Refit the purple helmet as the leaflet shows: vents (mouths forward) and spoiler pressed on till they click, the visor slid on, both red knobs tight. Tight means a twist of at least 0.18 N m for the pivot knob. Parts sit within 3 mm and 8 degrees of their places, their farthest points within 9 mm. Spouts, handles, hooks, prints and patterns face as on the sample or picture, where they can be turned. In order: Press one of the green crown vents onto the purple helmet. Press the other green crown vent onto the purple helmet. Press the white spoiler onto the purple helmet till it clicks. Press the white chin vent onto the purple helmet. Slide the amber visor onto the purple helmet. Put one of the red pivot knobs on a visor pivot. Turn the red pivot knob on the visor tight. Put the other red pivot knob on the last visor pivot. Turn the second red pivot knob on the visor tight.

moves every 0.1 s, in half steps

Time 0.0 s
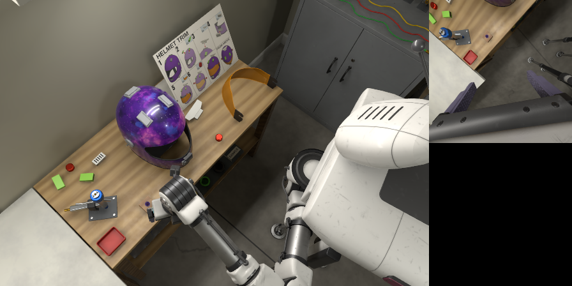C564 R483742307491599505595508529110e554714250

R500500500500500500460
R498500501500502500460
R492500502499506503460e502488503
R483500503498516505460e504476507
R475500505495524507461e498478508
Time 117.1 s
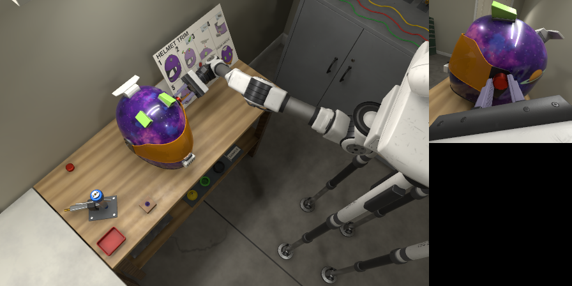C564 R477788435436505423428459557030e551737414

R501506502430508415500e499498498
R501506502427510415500
R500506500427510415500e496500493
R500506500427510415500
R500506500430508415500
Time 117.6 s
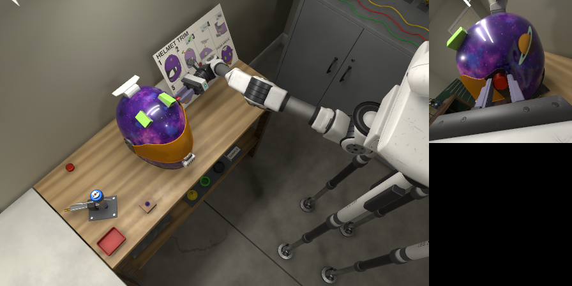C564 R476789435436504423437554556030e551737414

R502506499430508415500e497498495
R502506499430508415500
R502504499429508414500e496496489
R502504499431508413500
R502504499431506413500
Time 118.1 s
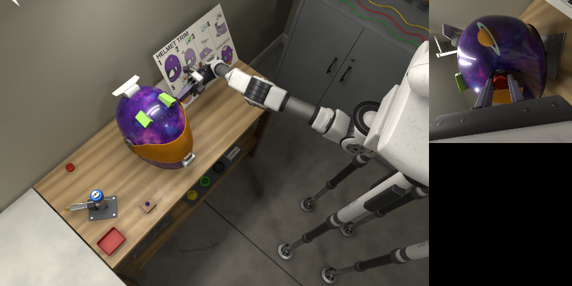C564 R476789435435504424500600505030e551737414

R502504499435506420500
R502504499459504447500
R502502499485502477500
hold
hold
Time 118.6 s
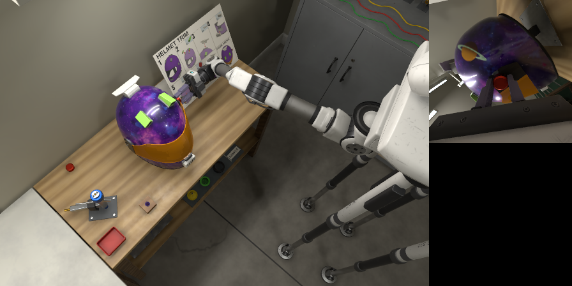C564 R476789435435504424537589473030e552736415

R502502499502498499513
hold
hold
hold
R500500500507500505500
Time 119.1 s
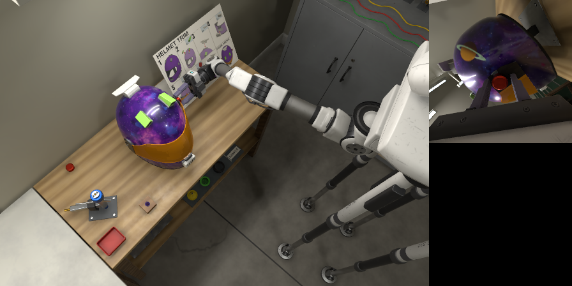C564 R477789435436505424538589474043e552736415

R500500500530498534500
R499500498556496563500
R499502498569494578500
R500500500573492581500e493514488
R500500500574492583500
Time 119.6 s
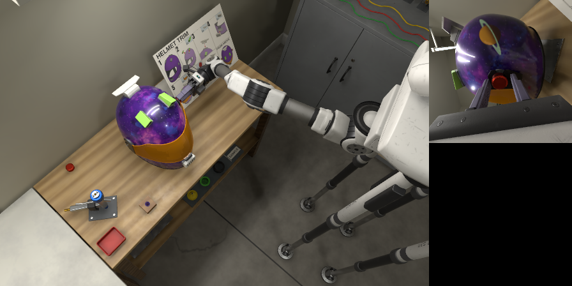C564 R477789435436506424480595524043e550738412

R500500500572494584500e495510491
R501502497572494584500
R500500500572492584500
R500498500574492583500
R500500500571494582500e496514489
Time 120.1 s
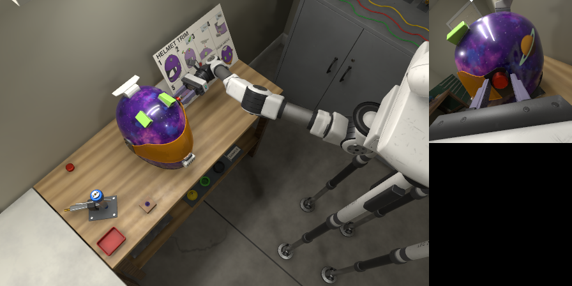C564 R477789435436506424428527563043e549742409

R499500498571494582500
R500500500572494584500
R500500500572492584500e500512496
R500502500572492584500e503502501
R500500500572494584500e501496502
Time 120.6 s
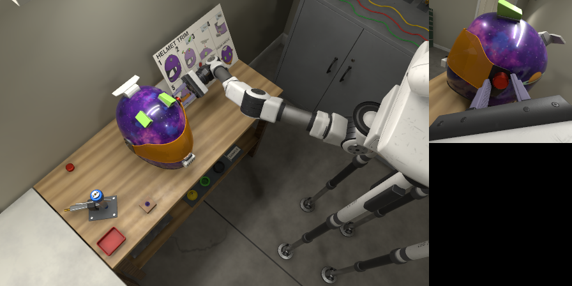C564 R477789435435505424440435547043e548745407

R500500500574494583500e499498498
R500498500573494581500e498502497
R500500500573492581500e500504500
R500502500572492584500e503500501
R500500500572494584500e499500503
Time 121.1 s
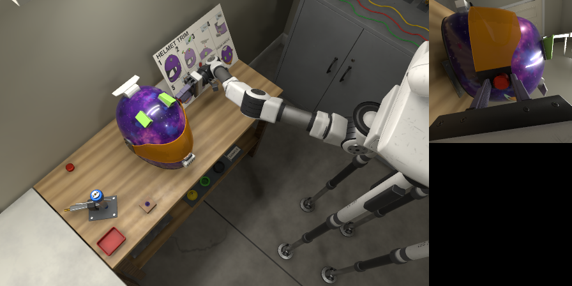C564 R477789435435505424505401489043e548745407

R500500500572494584500e501496497
R500500500574494583500e500498500
R500500500574494583500e499500498
R500500500568494577500e499500503
R500500500543496549500
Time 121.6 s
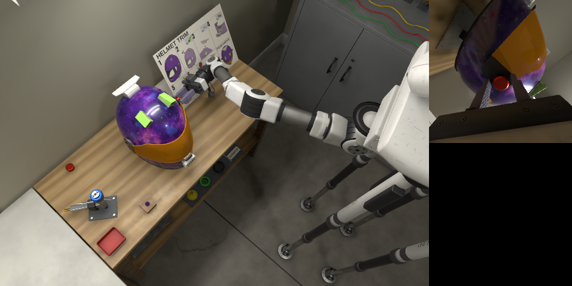C564 R477789435435505424564450442043e548745406

R500498500518498520500
hold
R500500500500500500460
R500500500499500498460
R500500500500500500460
R500500500500500500500
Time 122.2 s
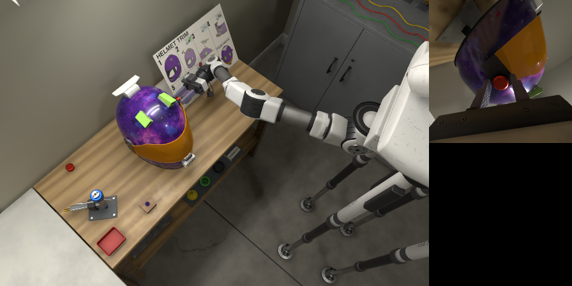C564 R477789435435506424566454440035e548745406

R500500500500500500465
hold
R500502500494500494500
R500502500471502468500
R500502500444506437500e504480511
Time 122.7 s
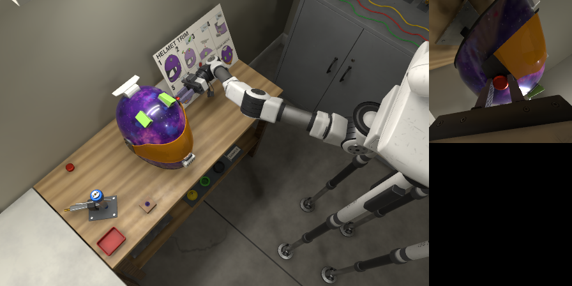C564 R477789435436505424562445444030e548745407

R500502500430508420500
R500502500428508416500
R498502501430508415500
R499502503432508414500e503476510
R499502503432508414500
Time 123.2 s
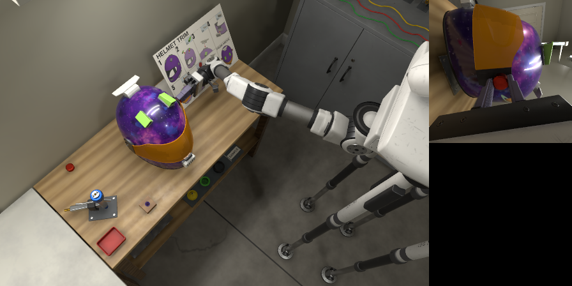C564 R477789435436504423499400496030e550741411

R498504501431508413500
R498504501431508413500
R498504501430508415500
R499504503430506415500
R501504502430506415500
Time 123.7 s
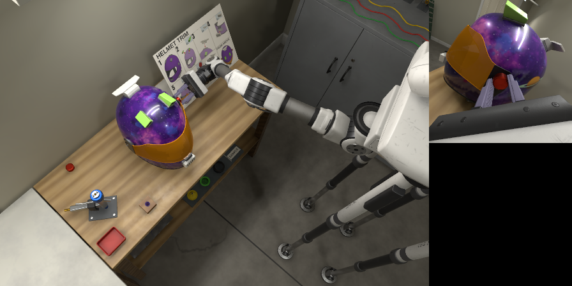C564 R477789435436505423436442550030e551737413

R500504500430508415500
R500504500427508415500e498498497
R500504500427508415500
R500504500428508416500
R501504502428510416500e499496498
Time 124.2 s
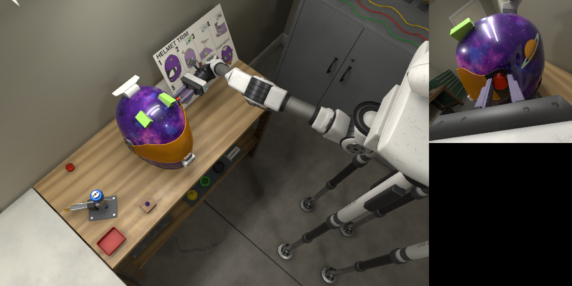C564 R476789435436505423429536561030e551737414

R501504502428510416500
R500504500430508415500e495502487
R502504499429508414500
R502504499431508413500
R502504499432508414500e496494493
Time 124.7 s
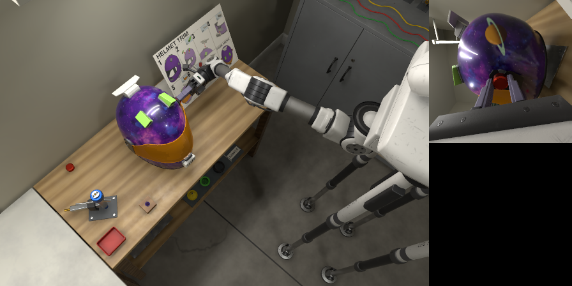C564 R476789435436504424486598517030e551737414

R502504499432506414500
R502504499435506420500
R502504499458504445500
hold
hold
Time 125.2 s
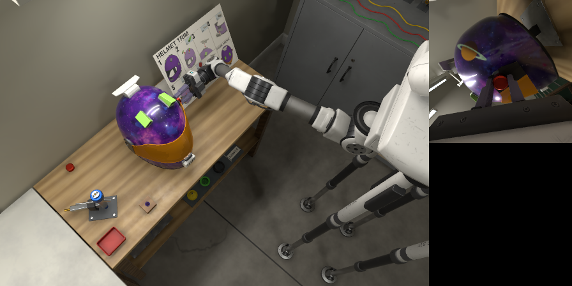C564 R476789435435504424537589473030e551736414

hold
R502502499503500498513
hold
hold
hold
hold
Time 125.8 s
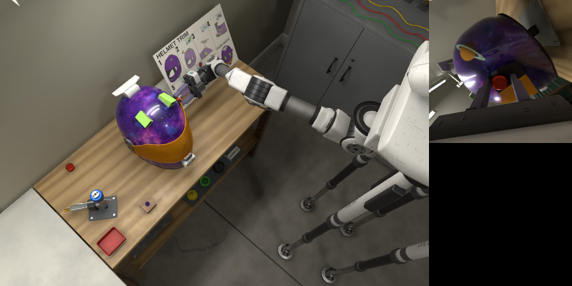C564 R476789434435506424538589474043e551736414

hold
R500500500515498519500
R500500500544496551500e498504497
R500502500565494576500
R500500500574492583500
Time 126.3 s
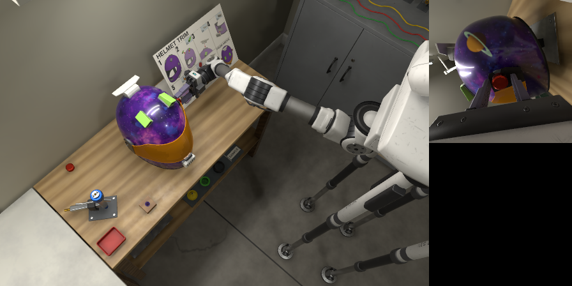C564 R476789435435505424508600500043e551737413

R500502500575492584500
R499498498575494584500e490512487
R500500500573494585500
R500498500575492584500
R500502500575492586500e496518489
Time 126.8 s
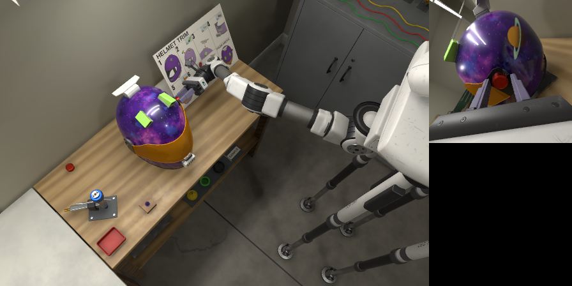C564 R477789435435506424441559555043e549741409

R499500498574492587500
R499500498573494585500
R499500498575494584500e495514487
R500500500575494584500e498510492
R500500500575492584500e500504500
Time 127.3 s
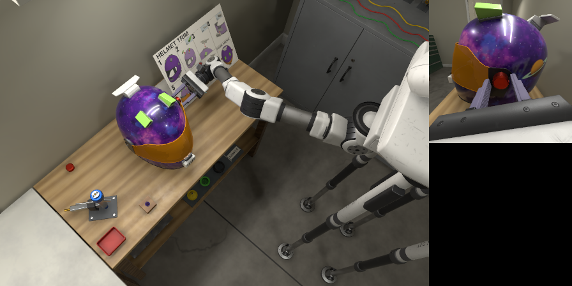C564 R476789435435506424428463559043e548745406

R500502500575492584500e501500502
R500500500574492587500e502500503
R500498500574492587500e502500499
R500500500575494584500e498504497
R500500500575494584500e499498498
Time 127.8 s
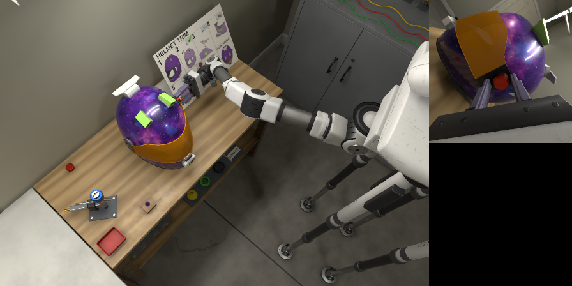C564 R476789435435505424483402508043e548745406

R500500500575494584500e499500498
R501500502575492584500e501500502
R500500500575492584500e501500502
R500500500575494586500e499498503
R500500500575494586500e499498498
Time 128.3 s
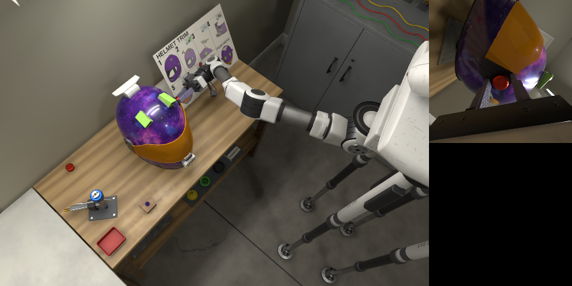C564 R476789435435506424553432450043e548745406

R500500500575492584500e500502500
R500500500575492584500e500502500
R500500500559494568500e501498502
R500500500531498535500
R500500500
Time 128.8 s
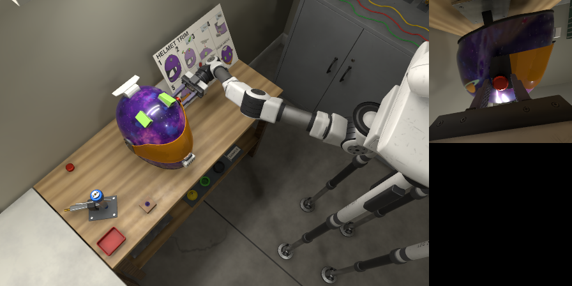C564 R476789435435506424576506436043e548745406

hold
R500500500499500498460
R500500500500500500460
R500500500500500500460
hold
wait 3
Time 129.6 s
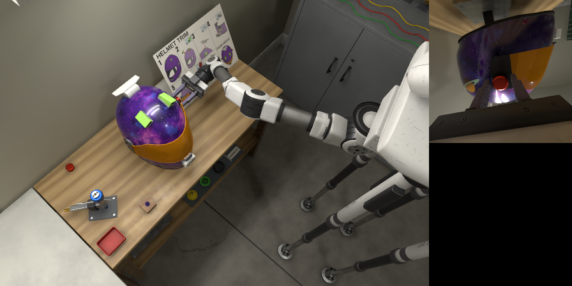C564 R476789435435506424576506436043e548745406

hold
R500500500500500500460
hold
hold
hold
R500500500484500484500
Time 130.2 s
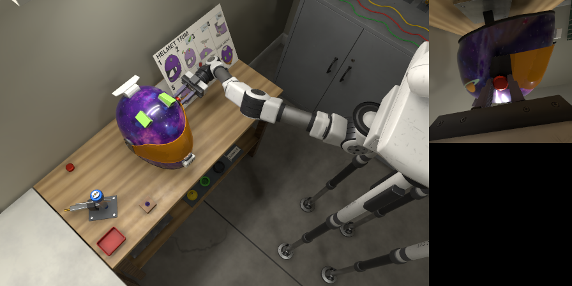C564 R476789435435506424576505435030e548745406

R500500500457504451500
R500500500436506426500e504482511
R500500500427508419500
R500500500429510418500e503476514
R500502500428510416500
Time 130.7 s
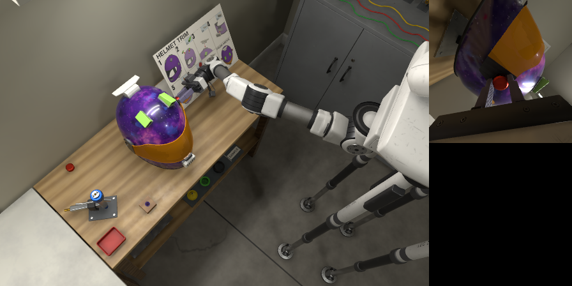C564 R476789434437505423551428454030e549742410

R499502503430510415500
R499502503430510415500
R499502503432508414500
R499502503431508413500
R499504503431508413500
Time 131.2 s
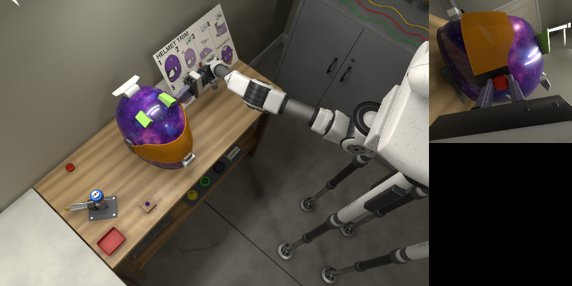C564 R476789434436504423481403512030e550739412

R499504503431508413500
R499504503432508414500
R499504503432508414500
R499504503430506415500e502496499
R501504502427506415500
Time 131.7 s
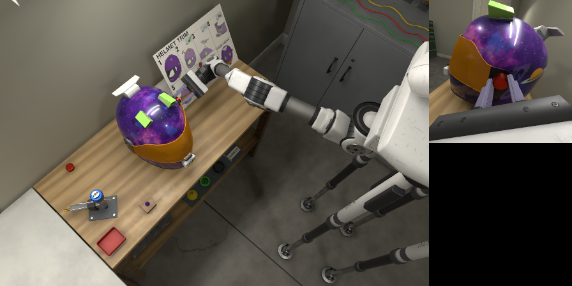C564 R476789434436505423427464558030e551737413

R501506502427508415500e497502495
R501506502428508416500
R500506500430508415500e498500497
R500506500427508415500
R500504500426508413500
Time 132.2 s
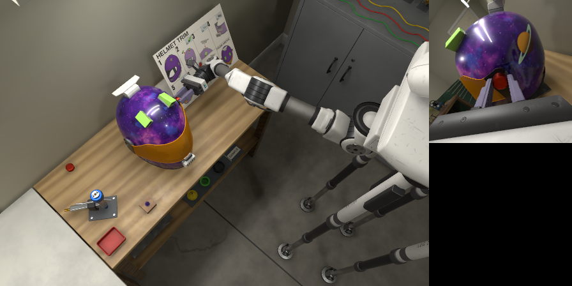C564 R476789434436505423438556555031e551737414

R500502500426508413500e497498495
R500502500426508413500
R500502500426508413500e497500495
R498502501440508430500
R498502501470504462500
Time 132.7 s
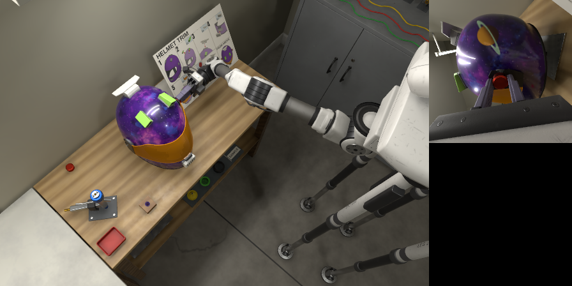C564 R476789434436504424495599509031e551737414

hold
hold
R500504500500502496524
hold
hold
hold
